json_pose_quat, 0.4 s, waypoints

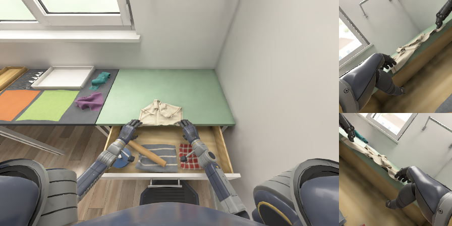R 435 -81 782, 61 25 -75, 69 28 66, 76, tips 15 1 124, 21 92 125, 4 92 125, -13 93 122, -27 92 108. L 434 198 783, 61 -25 -76, -70 29 -65, 76, tips 15 -2 125, 21 -92 126, 4 -93 125, -13 -93 122, -27 -93 108. Base. Head 0 54. Camera 102 0 1426, 58 0 -81, 0 -100 0
{"right": {"position": [0.435, -0.081, 0.782], "rotation": [0.197, 0.523, 0.775, 0.295], "gripper": 0.076, "thumb": [0.015, 0.001, 0.124], "index": [0.021, 0.092, 0.125], "middle": [0.004, 0.092, 0.125], "ring": [-0.013, 0.093, 0.122], "little": [-0.027, 0.092, 0.108]}, "left": {"position": [0.434, 0.198, 0.783], "rotation": [0.195, -0.523, 0.778, -0.289], "gripper": 0.076, "thumb": [0.015, -0.002, 0.125], "index": [0.021, -0.092, 0.126], "middle": [0.004, -0.093, 0.125], "ring": [-0.013, -0.093, 0.122], "little": [-0.027, -0.093, 0.108]}, "base": [0.000, 0.000, 0.000], "head": [0.000, 0.948]}

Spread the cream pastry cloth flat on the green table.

{"right": {"position": [0.438, -0.080, 0.777], "rotation": [0.204, 0.522, 0.771, 0.304], "gripper": 0.065, "thumb": [0.015, 0.008, 0.124], "index": [0.021, 0.090, 0.125], "middle": [0.004, 0.087, 0.125], "ring": [-0.013, 0.086, 0.122], "little": [-0.027, 0.088, 0.109]}, "left": {"position": [0.438, 0.198, 0.781], "rotation": [0.202, -0.519, 0.774, -0.303], "gripper": 0.072, "thumb": [0.015, -0.004, 0.125], "index": [0.021, -0.089, 0.126], "middle": [0.004, -0.092, 0.125], "ring": [-0.013, -0.087, 0.122], "little": [-0.027, -0.088, 0.109]}}
